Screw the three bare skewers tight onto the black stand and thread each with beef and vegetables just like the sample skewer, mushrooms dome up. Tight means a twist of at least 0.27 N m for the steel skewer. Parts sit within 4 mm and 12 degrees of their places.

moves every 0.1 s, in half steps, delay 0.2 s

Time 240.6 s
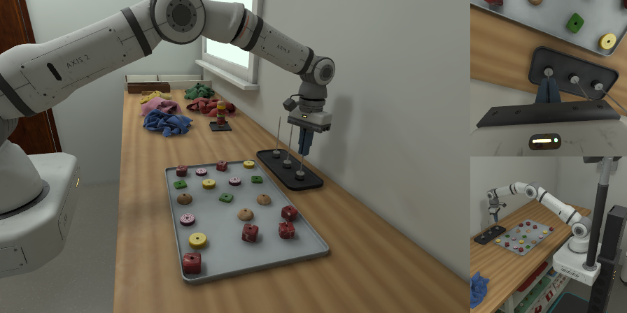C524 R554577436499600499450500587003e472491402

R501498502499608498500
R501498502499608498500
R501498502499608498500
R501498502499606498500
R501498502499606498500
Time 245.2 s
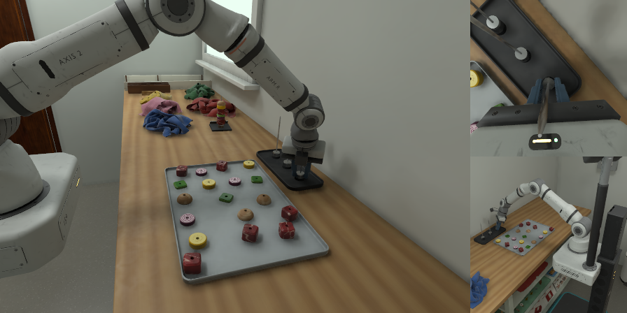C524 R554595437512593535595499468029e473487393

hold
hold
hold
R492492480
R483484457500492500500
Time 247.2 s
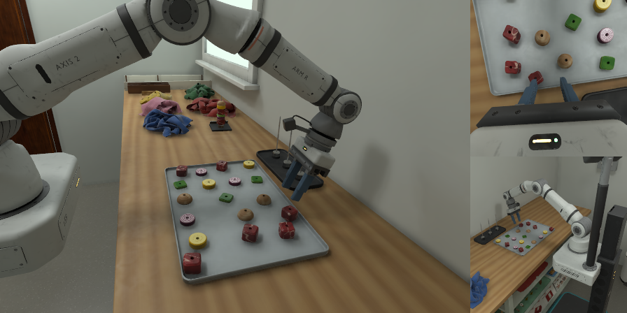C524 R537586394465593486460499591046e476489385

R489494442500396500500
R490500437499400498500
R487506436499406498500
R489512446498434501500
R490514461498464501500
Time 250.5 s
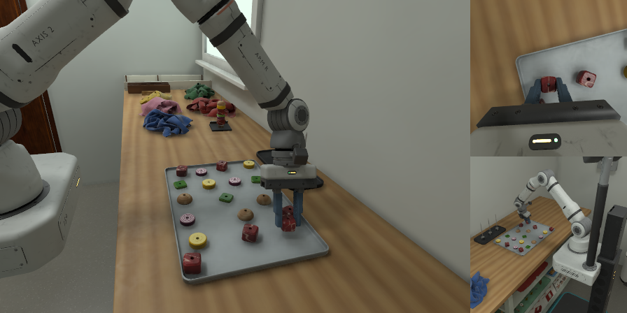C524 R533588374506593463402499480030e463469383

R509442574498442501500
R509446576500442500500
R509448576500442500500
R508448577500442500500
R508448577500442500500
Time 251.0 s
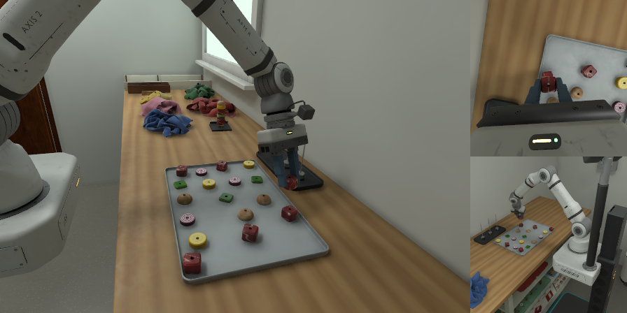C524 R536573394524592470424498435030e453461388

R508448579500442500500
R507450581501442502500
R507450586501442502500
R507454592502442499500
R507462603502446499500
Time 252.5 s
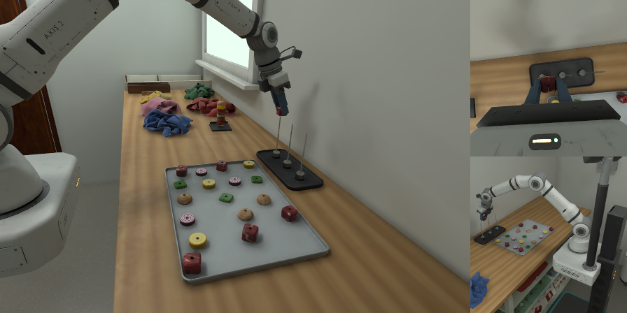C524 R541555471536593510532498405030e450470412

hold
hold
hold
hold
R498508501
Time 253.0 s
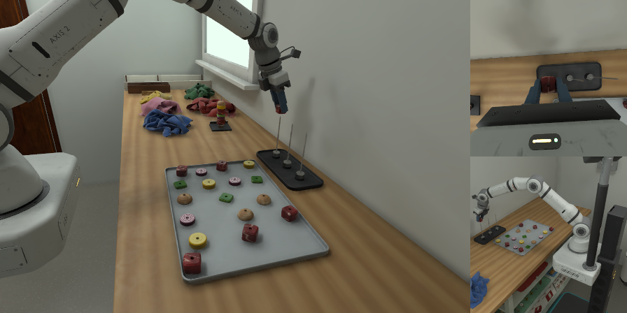C524 R541555474535593512535499406030e450471414

R498522501
R498536501
R498546501
R500562500
R498576501
R498580501
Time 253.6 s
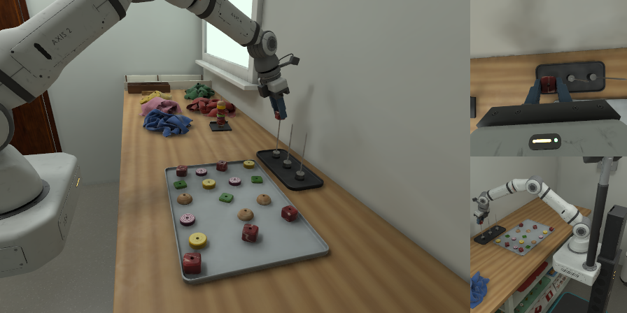C524 R541561474535593512535499406030e451473415

R498578501
R498576501
R499572503
R499554503
R498534501
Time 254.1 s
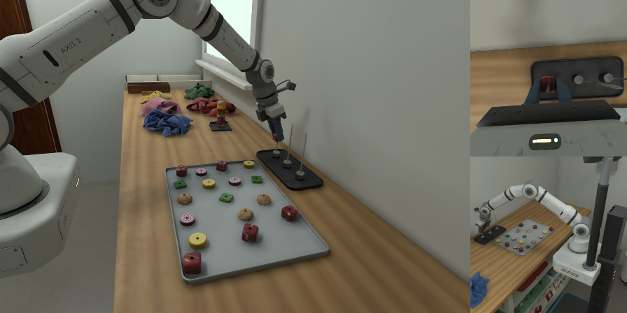C524 R541583474535593512535499406030e457483419

R496516502
R498506501500498500516
hold
hold
hold
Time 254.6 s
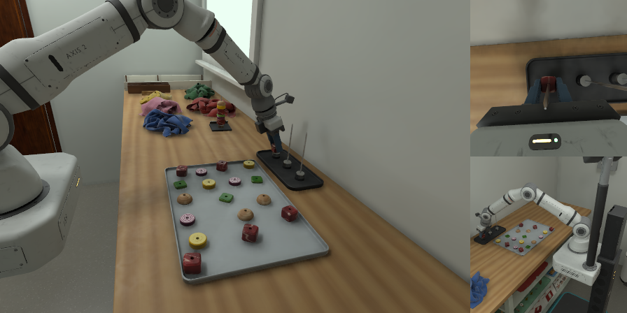C524 R541590474535593512535499406033e458485420

R500498500
hold
hold
R483492494
R462486487
R436478474500504500500
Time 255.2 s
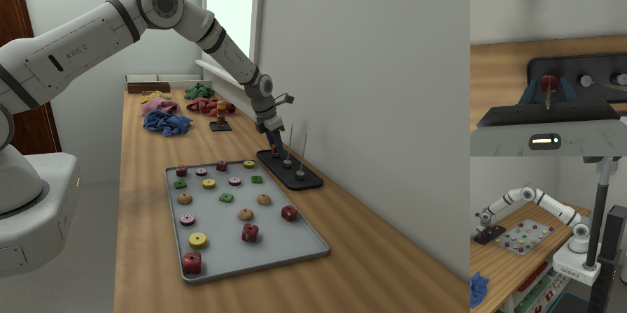C524 R541590474535593512536499407046e458485420

R416480463500506500500
R404484455500510500500
R401490452500512500500
R402494451500514500500
R404496450499514503500
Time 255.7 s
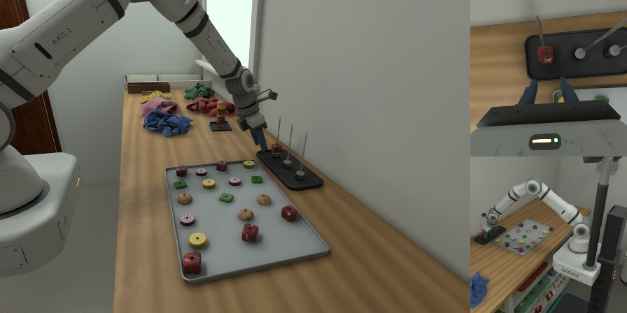C524 R521585466536593510530499405046e445467415

R403496449499516503500
R403496449500516500500
R402496451500514500500
R402496451499514503500
R404498450499514503500
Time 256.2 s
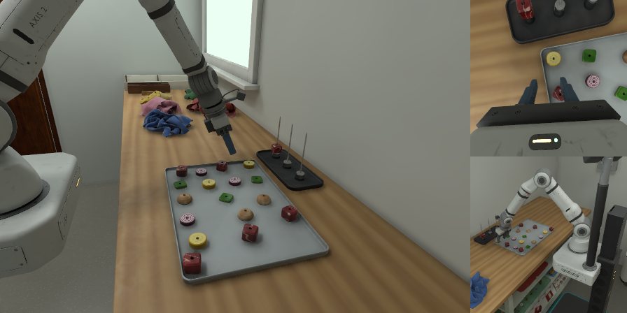C524 R499584454537593506519499402046e434457411

R404500450498514501500
R409508453500512500500
R418516458500510500500
R440520468
R462520481
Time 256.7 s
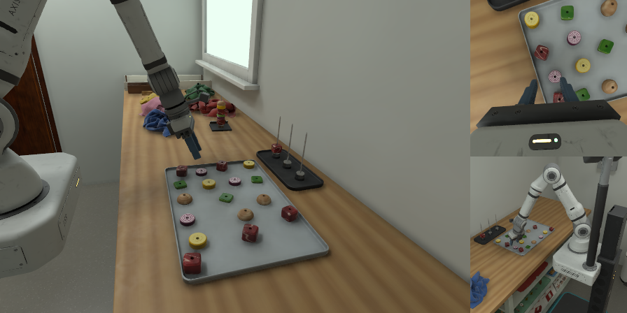C524 R472584441538593502507499400046e420448405

R483512490
R494506496
hold
hold
hold
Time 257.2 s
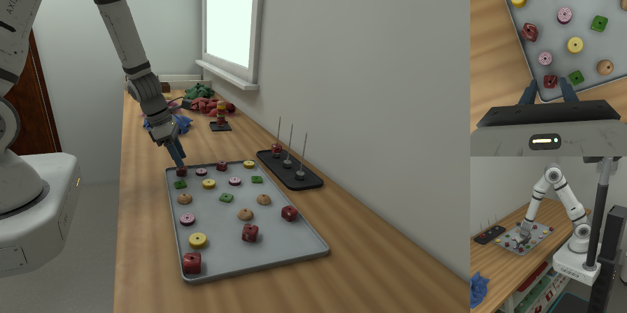C524 R465587437538593501505499400046e419448406

R501514497500508500500
R503526497500514500500
R503530497499512503500
R501524497501510502500
R499512498500506500500
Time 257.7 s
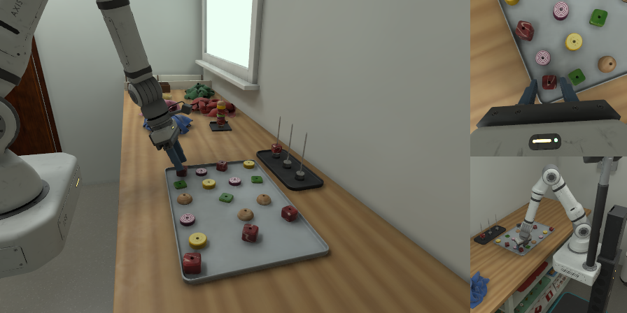C524 R465592437537593498498498400046e422451410

R500504500
hold
R500500500500500500481
hold
hold
hold
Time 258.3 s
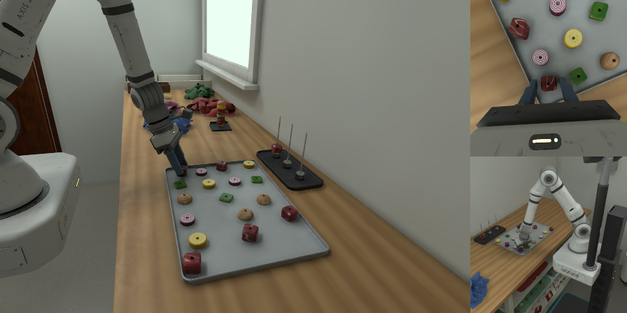C524 R465594436537593497496498400046e423452412

hold
hold
hold
hold
R502480499
R509458501
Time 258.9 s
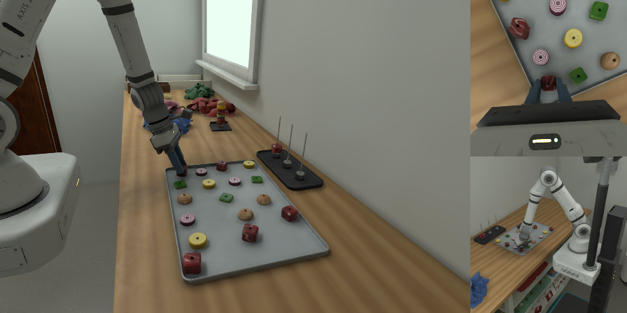C524 R465594436537593497496498400030e423452412

R533440508500496500500
R562434514500490500500
R584434520500488500500
R590440519500488500500
R593442522500486500500
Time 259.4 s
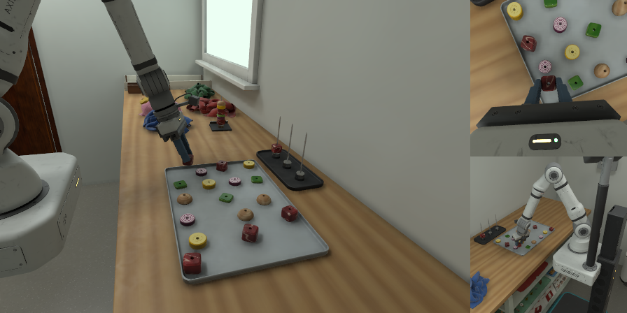C524 R474581438537593499500499400030e421447402

R593444522499486498500
R593444522499486498500
R593444521499486498500
R593444521500486500500
R593444521500488500500
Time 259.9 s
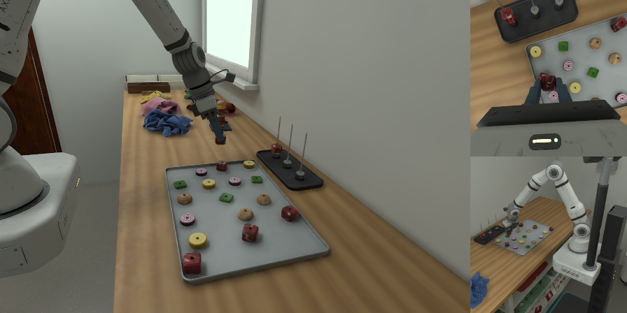C524 R498566444537593503512499401030e426448398

R595450522500488500500
R600458524499486498500
R603470525499484498500
R605482524501486497500
R600492524502486499500
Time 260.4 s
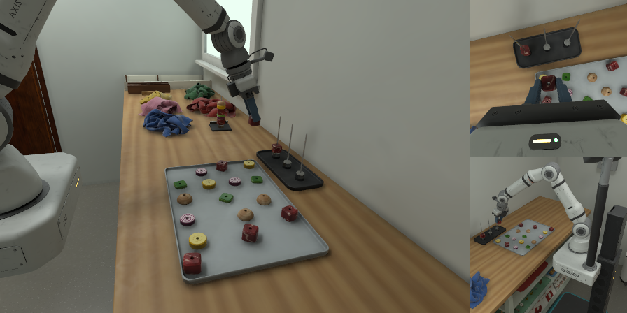C524 R520555449536593507522498402030e434452399

R593500521500486500500
R571502516499490498500
R545502510501494497500
R521498504
hold
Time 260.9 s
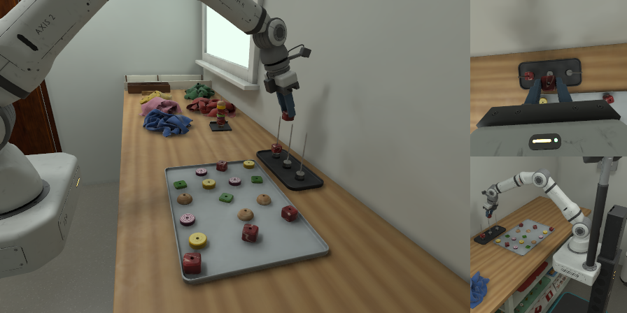C524 R546553455535593511534498406030e451466404

hold
hold
hold
R499512498
R500530496
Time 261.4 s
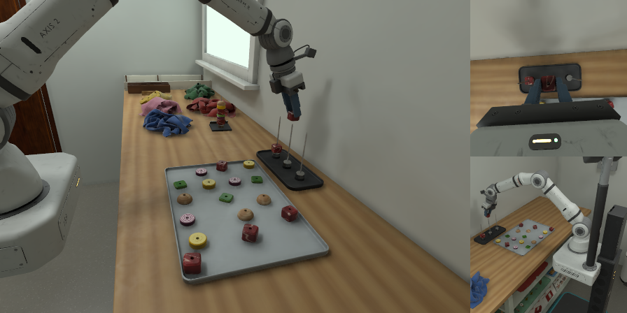C524 R548553455535593512535499406030e451466404

R500550496
R501566497
R500582500
R502592499
R500594500
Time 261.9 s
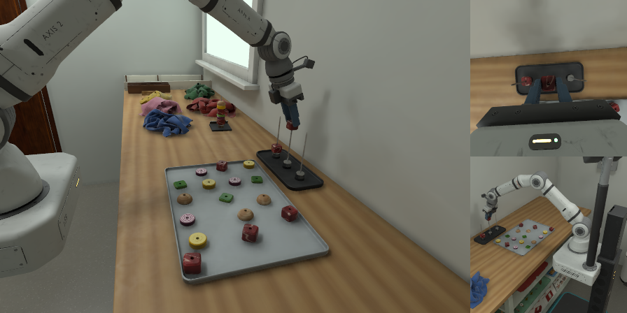C524 R548562455535593512535499406030e454469405

R500588500
R500570500
R500546500
R499522498
R499508498500500500516
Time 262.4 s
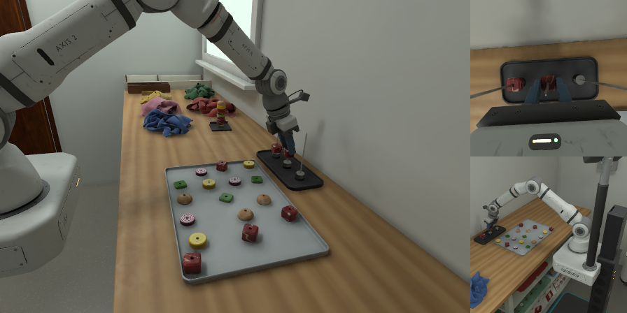C524 R548586455535593512535499406030e461479409

hold
hold
hold
hold
hold
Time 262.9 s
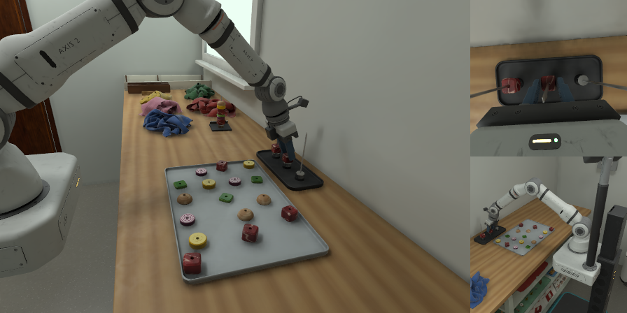C524 R548588455535593512535499406044e461480409

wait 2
R483492494
R460484486500502500500
R428478482500510500500
R404480481500522500500
R390488484500536500500
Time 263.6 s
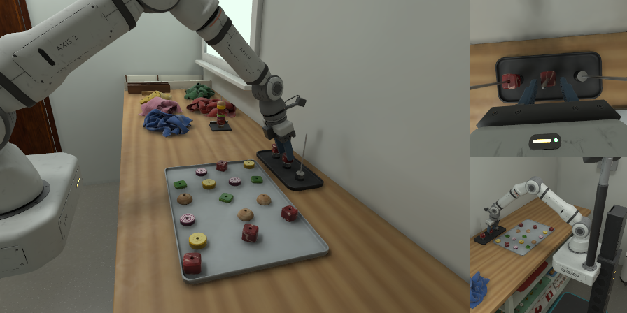C524 R544586454535593512534499406046e458476409

R388494485500546500500
R387498488499550503500
R388502490499548503500
R390510491500542500500
R401516491500534500500
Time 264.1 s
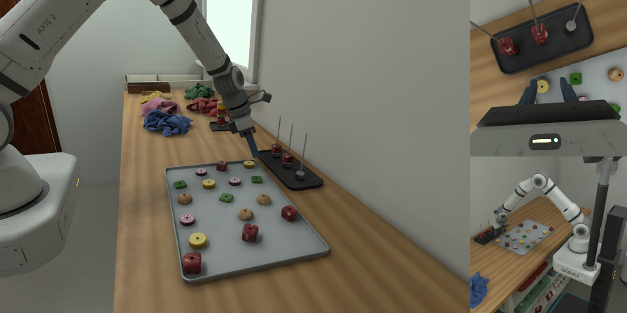C524 R514583449537593499498499400046e440461410

R426520493499522503500
R453520495499510503500
R478512498
R493504499
hold
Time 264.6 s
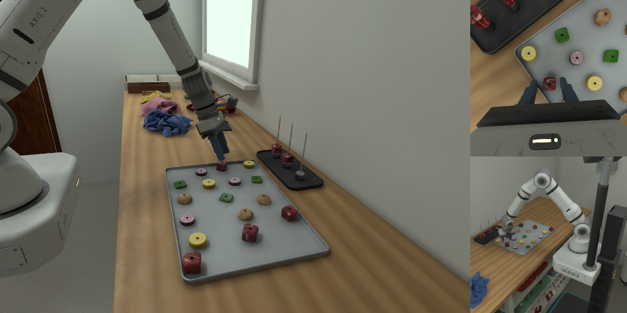C524 R495587448536593490478499403046e434458413

hold
hold
hold
R500502500500508500500
R503508501500516500500
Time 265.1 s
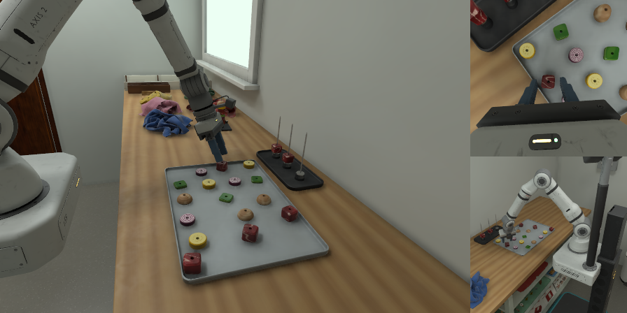C524 R494587447536593490478499403046e434458413

R503518501500518500500
R503526501500516500500
R500524500500510500500
R500520500
R500510500
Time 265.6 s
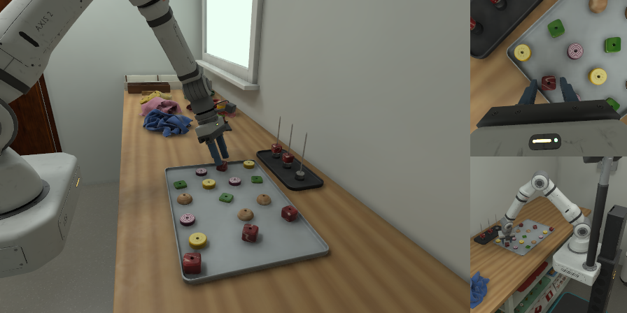C524 R495592448534593486465498406046e436462417

hold
hold
R500500500500500500481
R500500500
hold
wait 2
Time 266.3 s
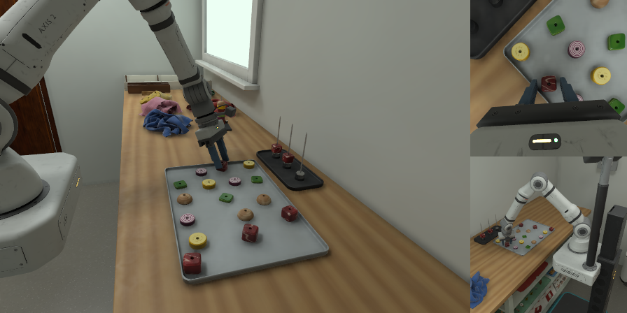C524 R495594448534593486465499406036e437463417

hold
hold
hold
R502478499
R507454497500498500500
R530430494500492500500
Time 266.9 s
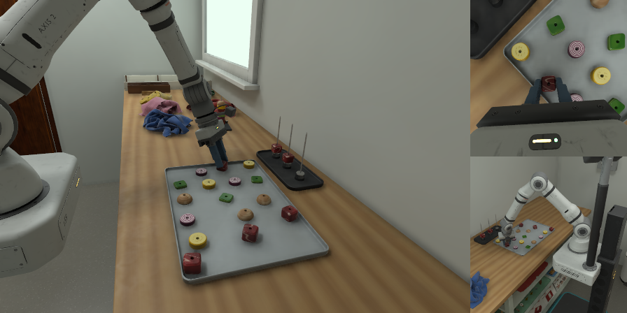C524 R495592448534593486465498406030e437462417

R554420489500484500500
R573416488500478500500
R578418485499474498500
R580420485499474498500
R582422484499474498500
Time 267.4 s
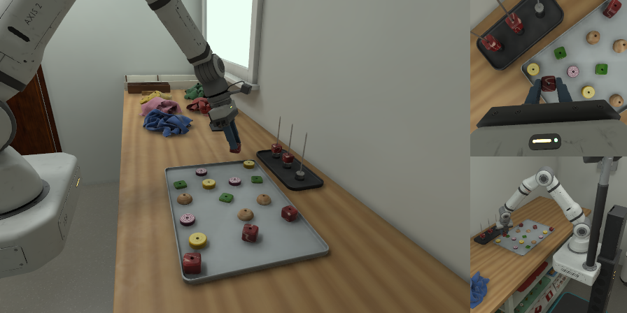C524 R509573445536593491479499402030e435455406

R586426484500472500500
R590432483500470500500
R596446482500468500500
R603462482499466498500
R605482481499466498500
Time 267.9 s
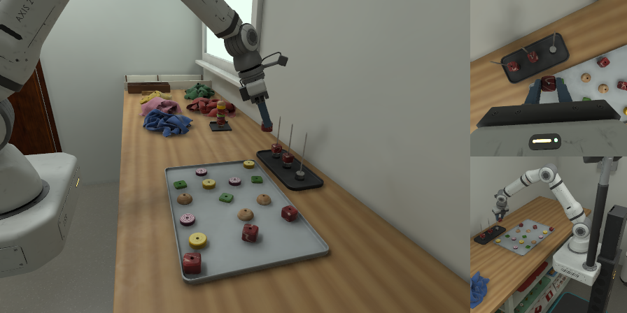C524 R532555441537593501505499400030e440455398

R598494482499468498500
R576502484500476500500
R549502489500484500500
R522500495501492497500
R506498500
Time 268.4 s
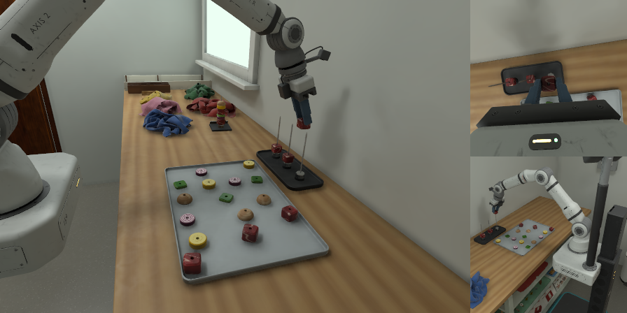C524 R553553437535593509529499404030e453464396

hold
hold
hold
R500514500
R501530502
R501552502
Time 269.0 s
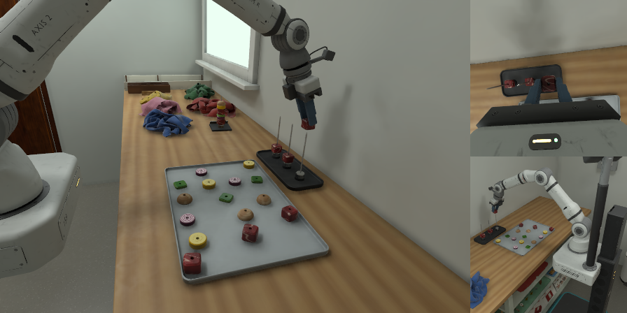C524 R554553436536593510530499405030e454464396

R500568500
R498584501500500500500
R501590502
R501594502
R501586502
